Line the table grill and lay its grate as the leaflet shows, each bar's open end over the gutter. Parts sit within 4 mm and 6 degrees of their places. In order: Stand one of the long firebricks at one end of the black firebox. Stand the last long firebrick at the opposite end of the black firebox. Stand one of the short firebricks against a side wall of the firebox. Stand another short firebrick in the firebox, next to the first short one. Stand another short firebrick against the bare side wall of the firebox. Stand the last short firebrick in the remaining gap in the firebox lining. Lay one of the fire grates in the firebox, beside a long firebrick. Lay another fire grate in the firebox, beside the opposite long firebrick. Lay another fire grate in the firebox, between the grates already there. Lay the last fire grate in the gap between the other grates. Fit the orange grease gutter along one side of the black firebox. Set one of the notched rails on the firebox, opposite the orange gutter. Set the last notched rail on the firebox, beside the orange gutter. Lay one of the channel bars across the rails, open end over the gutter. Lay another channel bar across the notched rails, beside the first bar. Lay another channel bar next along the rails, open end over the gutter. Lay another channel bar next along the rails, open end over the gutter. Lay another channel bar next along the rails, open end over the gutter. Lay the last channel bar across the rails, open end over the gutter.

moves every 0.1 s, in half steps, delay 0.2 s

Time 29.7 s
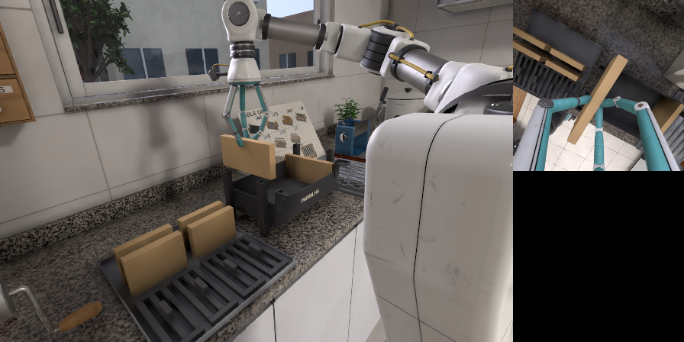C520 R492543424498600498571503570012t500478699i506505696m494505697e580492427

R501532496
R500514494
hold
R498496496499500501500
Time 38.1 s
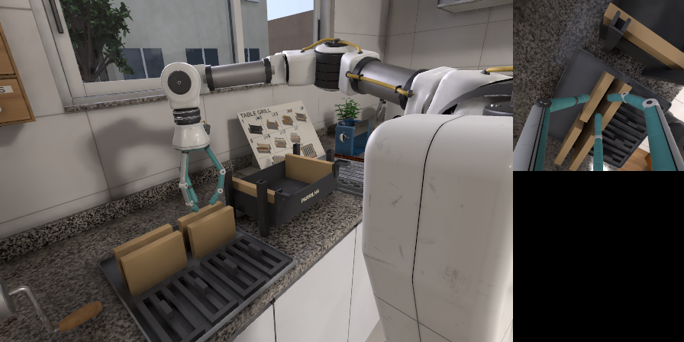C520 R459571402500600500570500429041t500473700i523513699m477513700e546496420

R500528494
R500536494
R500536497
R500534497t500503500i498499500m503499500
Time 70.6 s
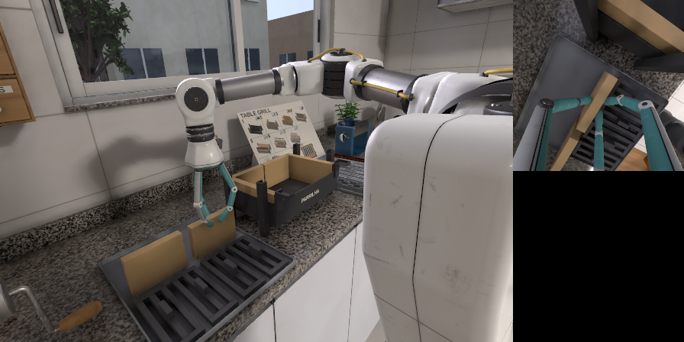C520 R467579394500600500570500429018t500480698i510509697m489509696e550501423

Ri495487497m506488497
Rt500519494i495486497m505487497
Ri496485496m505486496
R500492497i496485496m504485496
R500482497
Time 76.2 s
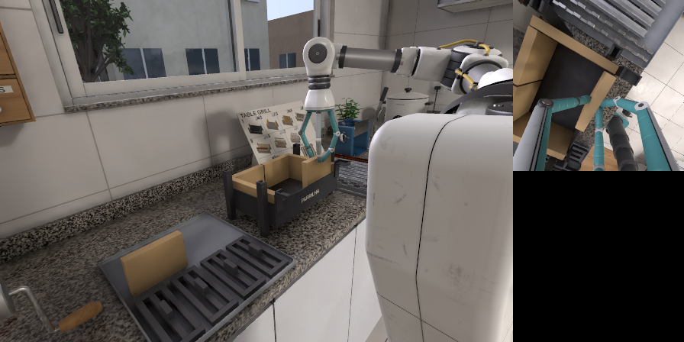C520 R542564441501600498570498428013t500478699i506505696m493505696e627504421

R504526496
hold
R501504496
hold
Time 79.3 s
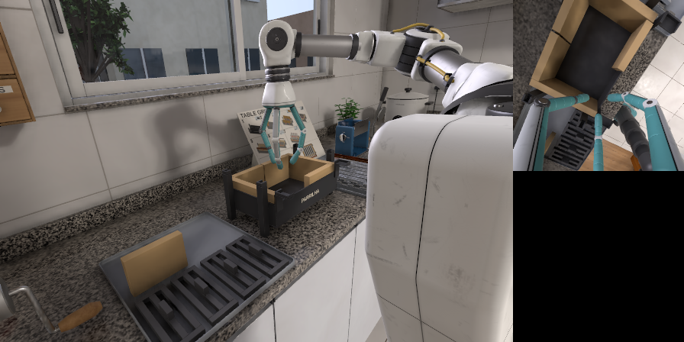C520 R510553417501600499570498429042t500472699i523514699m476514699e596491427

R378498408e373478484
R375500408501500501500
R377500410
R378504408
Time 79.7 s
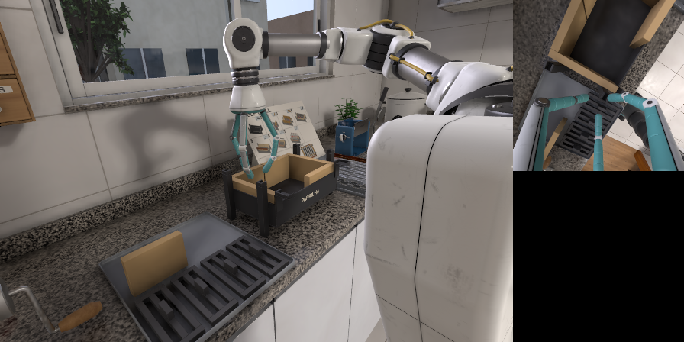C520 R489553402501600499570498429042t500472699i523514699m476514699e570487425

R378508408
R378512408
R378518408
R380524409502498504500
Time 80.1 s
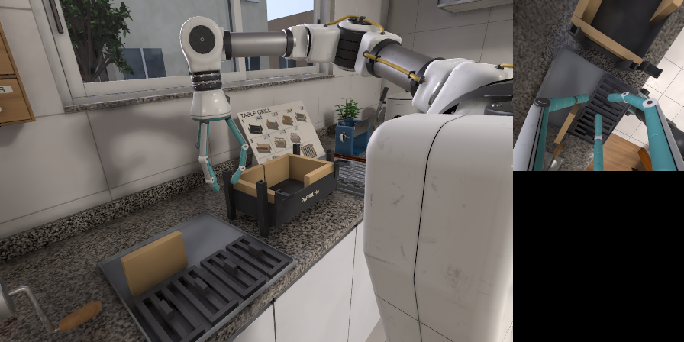C520 R472554390502600499570498428042t500472699i523514699m476514699e555485420

R383536412
R389546417
R408560432
R430566446
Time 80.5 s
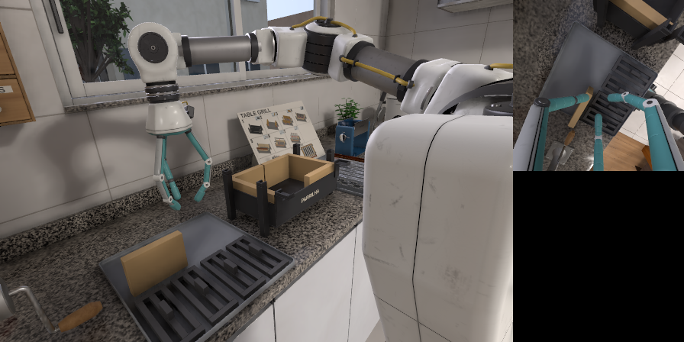C520 R454558377501600500570499429042t500472699i523514699m476514699e535487411

R457560467
R479544481
R491526492
R497514495
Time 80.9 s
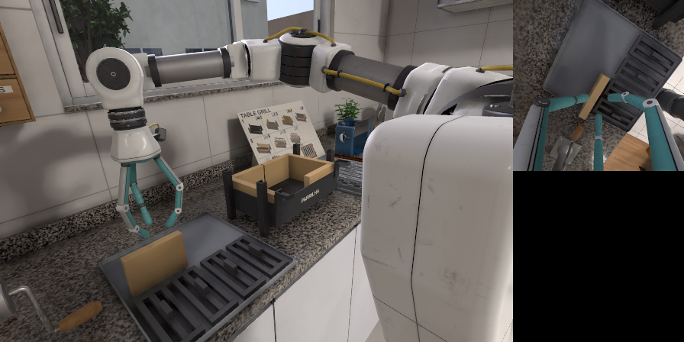C520 R441568368501600500571500429042t500472699i523514699m476514699e522493403

hold
hold
hold
hold
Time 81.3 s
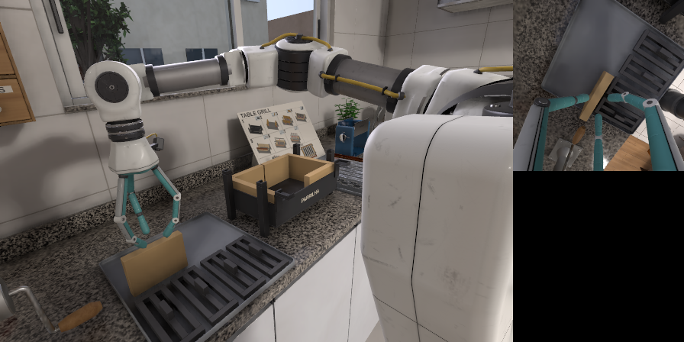C520 R440571367500600500571500429042t500472699i523514699m476514699e522494403

hold
hold
R501500499
hold
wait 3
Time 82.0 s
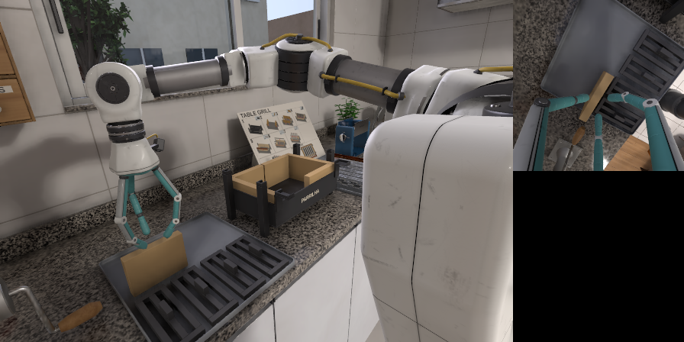C520 R440571367500600500571500429042t500472699i523514699m476514699e522494404

R500508497
R500516497
R500530497
R500536497
R500538497
R500532497t500502500i498498500m501499500
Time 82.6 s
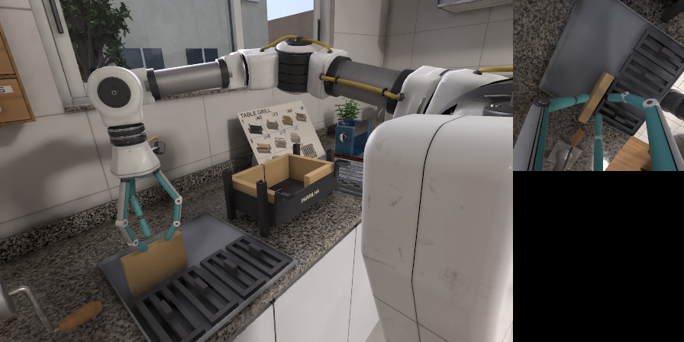C520 R440573367500600500570500429042t500472699i523514699m476514699e522495404

R500522497t500507500i493496500m506497500
R498514496t500511500i490494500m509495500
Rt500510500i496498500m509495500
Rt500498500i496497500m503498500
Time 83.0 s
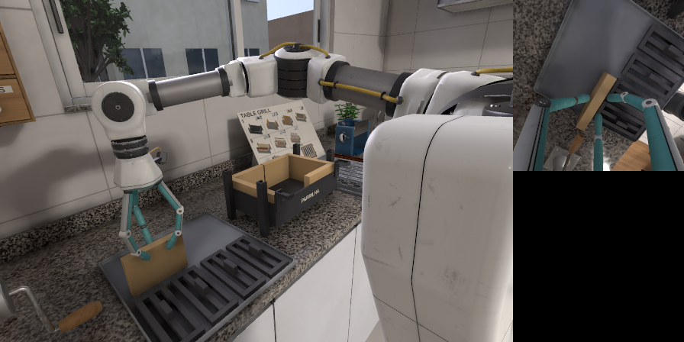C520 R440579367500600500570500429037t500475699i521512699m478513699e521498404

R501500496t500503499i495496498m502498499
Rt500512496i486491495m510493496
Rt500520494i479488491m519488492
Rt500520493i481486491m520487491
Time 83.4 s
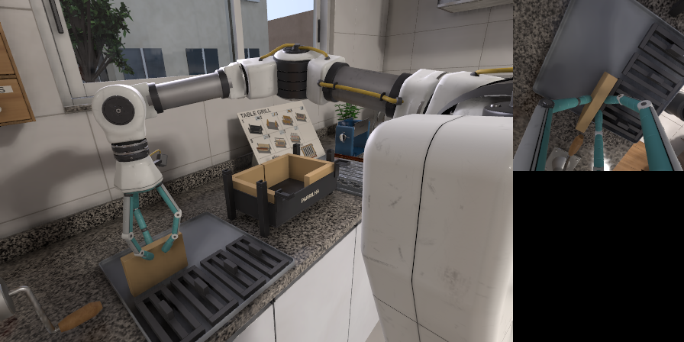C520 R440580367500600500570500429024t500478699i514509699m485509699e521498404

R500496497t500522492i487485493m514487493
R500486497t500521493i491485495m510487495
R500470497i492484495m509486495
R503444500m509485495
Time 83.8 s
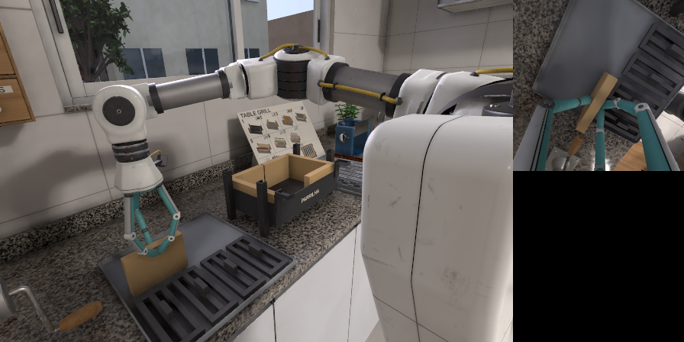C520 R440580367500600500571500429012t500481699i504508696m494508696e521498404

R509416502i492483494m508485494e512452495
R519386512e526442501
R532370521i494483494m507485494e537434506
R549366532499502499500e552438517
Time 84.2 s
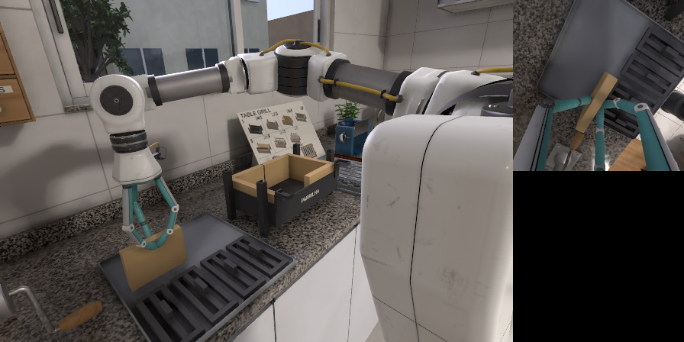C520 R440574368500600500571500429012t500480699i504507697m494507697e522495404

R565372544
R580386558i495483495m506485496
R592400568500500497500
R602418575t500523492i496482495m505485495
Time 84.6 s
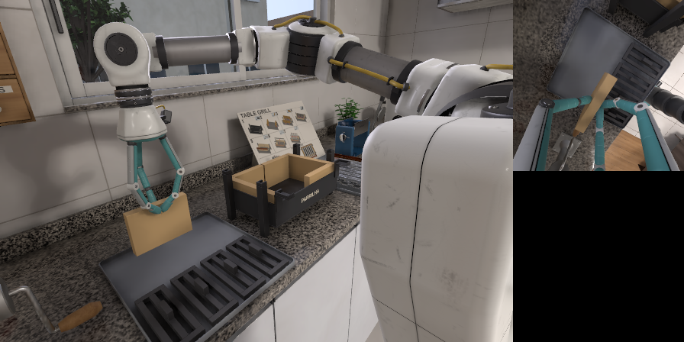C520 R447555372500600500570500429012t500479699i504507697m494506696e529485406

R610432578
R614446582499500499500i497482495m504485495
R617458585
R619468586i498482496m503485496
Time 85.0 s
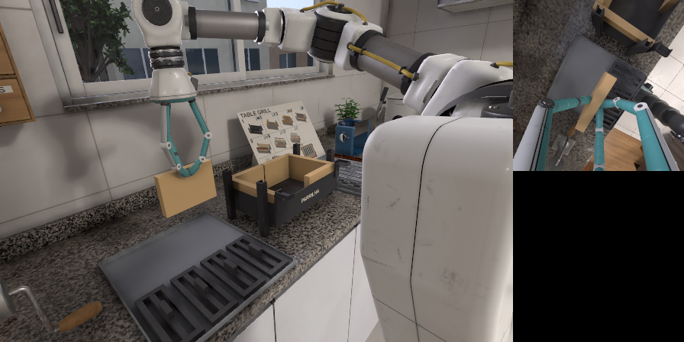C520 R463541385500600499570499429012t500479699i505506697m494506696e549479415

R620474588500500497500
R619476586i498483496m502484496e622510531
R620478588498500496500e620512524
R619482586e622516520
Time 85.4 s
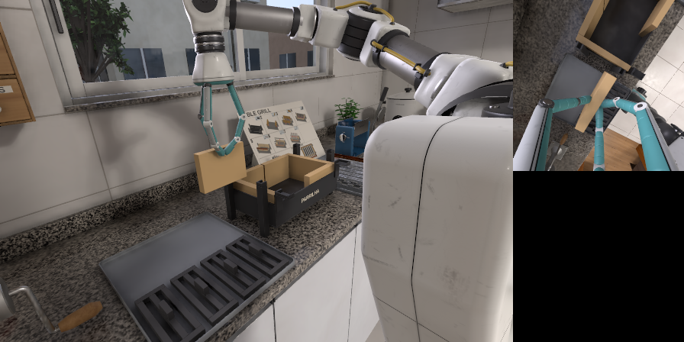C520 R482536399501600498570498429012t500479699i505506697m494506697e568481422

R621490586e620524515
R616508584e617532513
R610526578e611542510
R589546563e593542507
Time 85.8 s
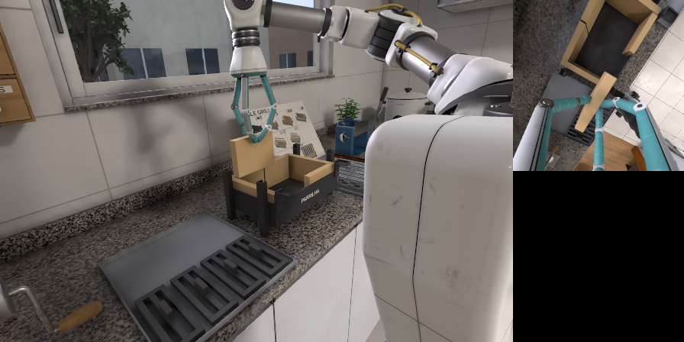C520 R498534411502600498570497429012t500478699i505505697m493505697e582482424

R565560544
R537556525
R516542509
R504524501
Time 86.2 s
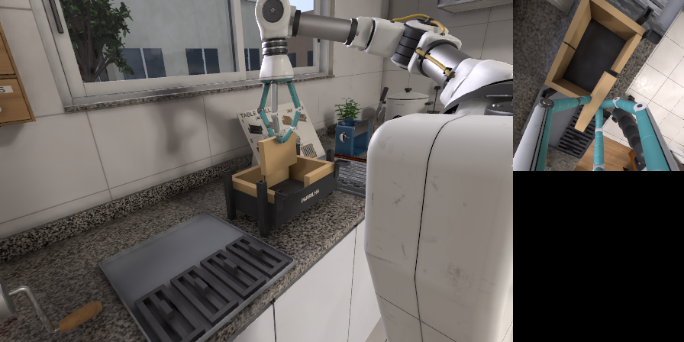C520 R513540423502600497570497429012t500478699i505505697m493505697e598488425

R500512497
hold
hold
hold
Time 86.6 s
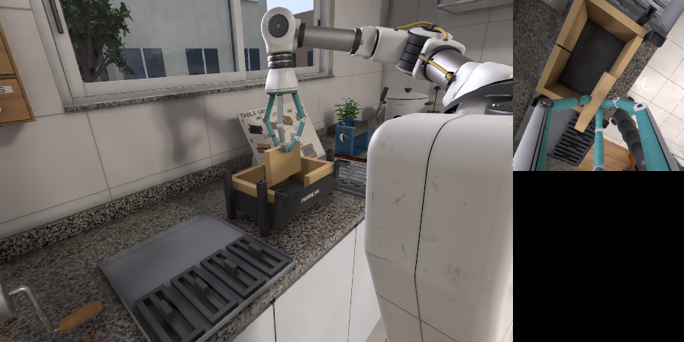C520 R515547424502600498570497429012t500478699i505505697m493505697e600491426

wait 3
Rt500525491
R500494494
hold
hold
R501496496
R502500494501498501500
R504504493
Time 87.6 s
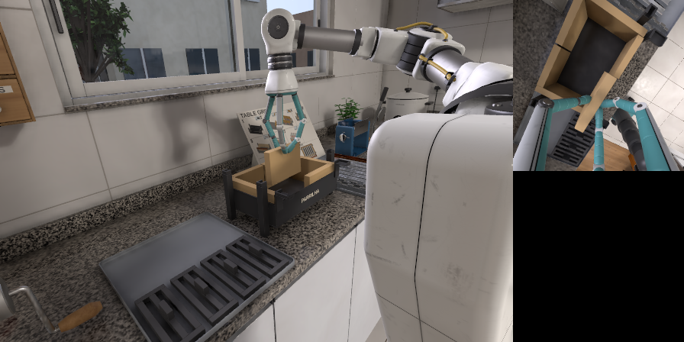C520 R515547424502600498570497429012t500478699i505505697m493505697e600492426

R502508491503498503500
R502514491
R501522493
R501532496
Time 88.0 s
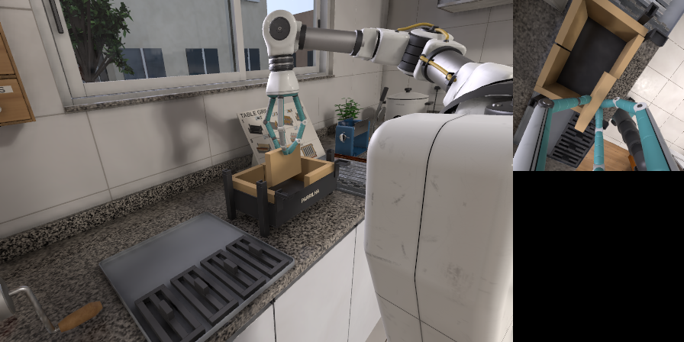C520 R516548424502600498571498429012t500478699i505505697m493505697e601492426

R500544497
R498558496
R497568495
R497570492
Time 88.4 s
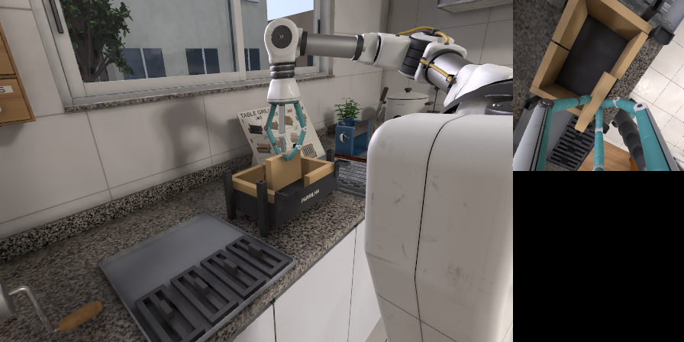C520 R516553423501600499571498429012t500478699i505505697m493505697e602494427

R499566489
R505552486e510518501
R512536481
R518520476
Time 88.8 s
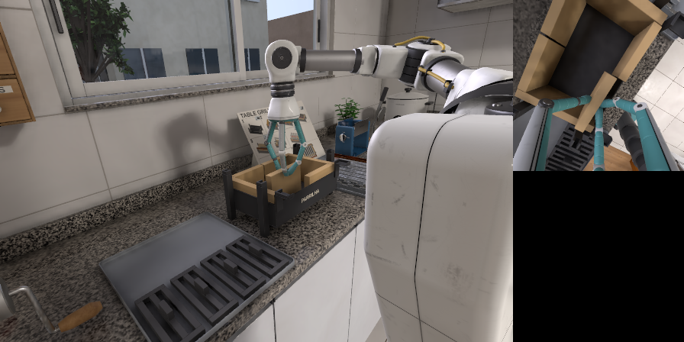C520 R515564423501600499571498429012t500478699i505505697m493505697e603499428

R520508475
R520502475
R517498478
R513496482
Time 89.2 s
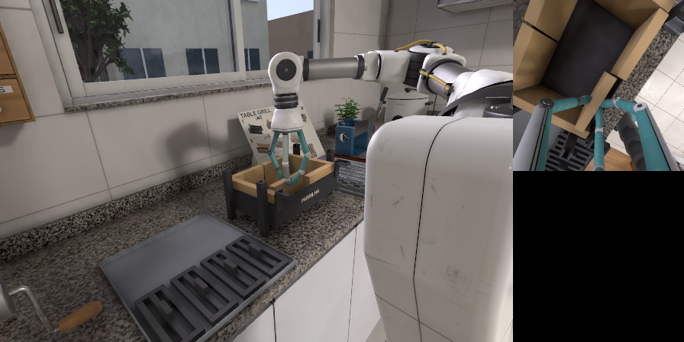C520 R518569420501600499571498429012t500479699i505505697m493505697e605500427

hold
R504500493
R501506496
R501510496
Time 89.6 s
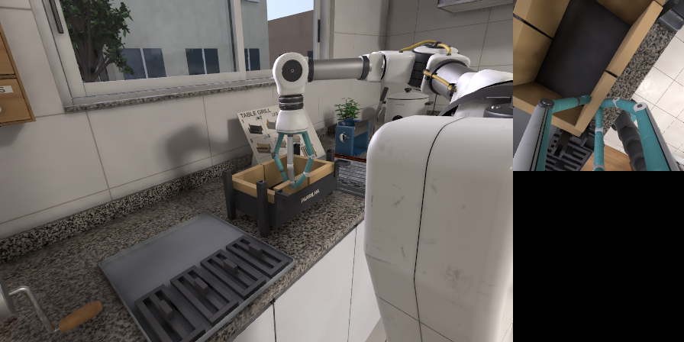C520 R520570418501600499571499429012t500479699i505505697m493505697e607501427

R501508496
hold
hold
hold
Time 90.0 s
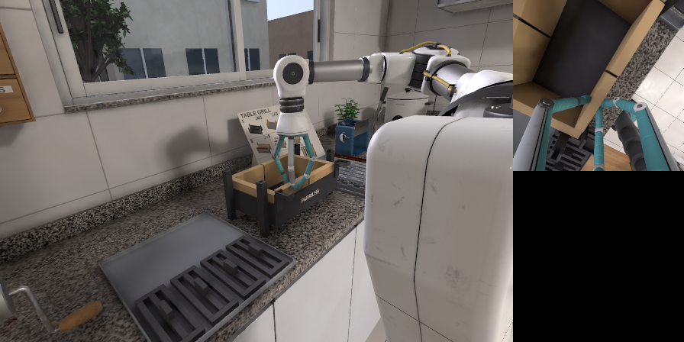C520 R520572418501600499571499429012t500478699i505505697m493505697e607502427

hold
hold
R500498497
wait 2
R500500497t500513496i498493498m502493498
Rt500499500i500499500m500499500
Ri501500500m499500500
Rt500499500i502500500m498500500
Rt500499500i503501500m497501500
Rt500498500i503501500m497501500
Rt500497500i504501500m496501500
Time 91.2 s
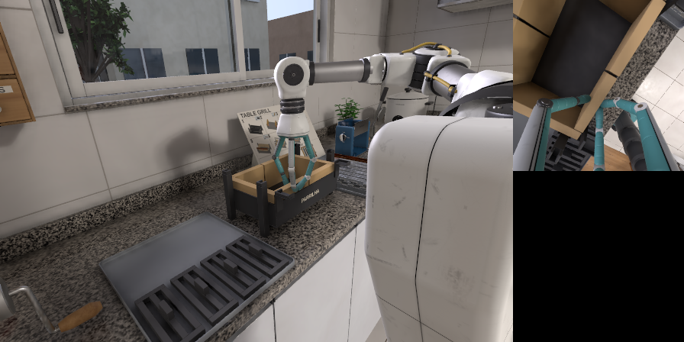C520 R520572418501600499571499429016t500476699i506507697m492507697e607502427

Rt500498500
Rt500501500m499500500
Rt500503500
R498492496t500504500
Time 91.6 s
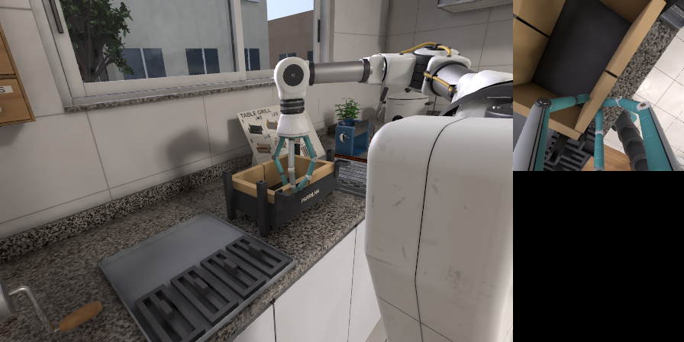C520 R520572418501600499571498429023t500473699i510508697m488508697e607502427

R498480496
R498454496500498500500
R498422496500496497500
R494404492500486497500
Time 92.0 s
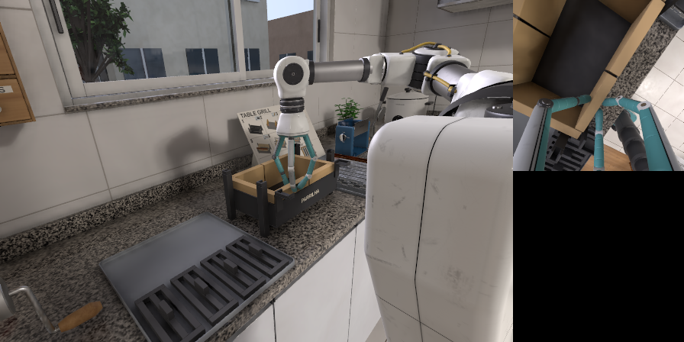C520 R520571418501600499571498429021t500477699i510508697m488508697e607502427

R488402484498472496500i502501501m497501501
R480418474497460495500i508503502m494503502e469466499
R472438465497452495500t500499500i509503502m493503502e460466500
R466460457497448495500m494502501e452478503
